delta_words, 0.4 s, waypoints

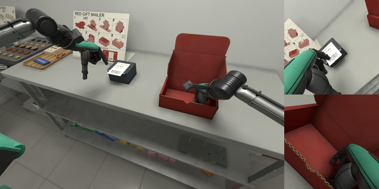R 223 428 383, -1 100 1, 12 -1 99, 25, tips 15 18 124, 15 72 125, 6 43 72, -10 41 64, -21 40 58. L -197 283 459, 0 100 0, -51 0 -86, 72, tips 15 13 123, 17 -106 124, 6 -43 82, -10 -39 70, -21 -38 61. Base. Head 22 38. Camera 1325, -3 69 73, 100 4 0

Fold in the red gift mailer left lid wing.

R right 1 down 16 near 1 tipaway 0 close 2t501503500i500501500m500500500r500500500l500500500 L right 1 down 1 away 2 tipaway 0 open 24t500500500i504500500m498440543r497434553l493436542 B500500500 E500500
